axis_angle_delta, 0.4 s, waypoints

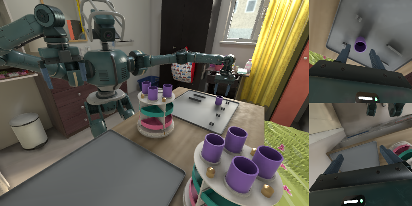R 370 -261 1068, 0 0 -100, -26 96 0, 110. L 534 562 888, 1 0 -100, -81 -58 0, 58. Base. Camera 970 -287 1240, -72 52 -46, 57 82 2

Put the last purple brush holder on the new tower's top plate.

right position: 0.0 0.0 0.0
left position: 0.0 0.1 -4.1; rotation: -0.79 -0.35 0.50 0.1
base: 0.0 0.0 0.0
